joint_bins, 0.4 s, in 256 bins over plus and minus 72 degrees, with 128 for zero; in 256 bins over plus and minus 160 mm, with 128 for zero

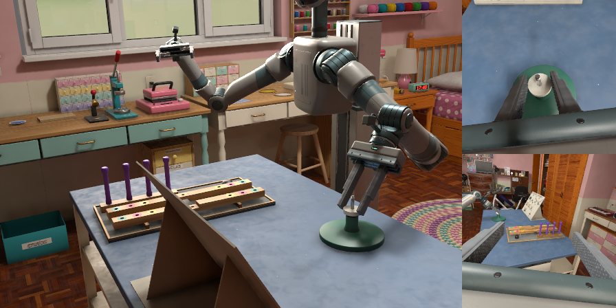R joints 52 29 -2 100 -71 85 -26, 618 -166 372, 13 99 -10, 99 -13 -5, 128. L joints -32 47 72 103 -121 77 -3, 327 851 84, 62 35 -70, 50 -87 0, 43. Torso joints 597. Base. Camera 827 1810 548, -20 -93 -29, -97 22 -4

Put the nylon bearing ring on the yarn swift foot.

128 128 128 128 128 128 128 255 128 128 128 128 128 127 128 115 128 128 128 128
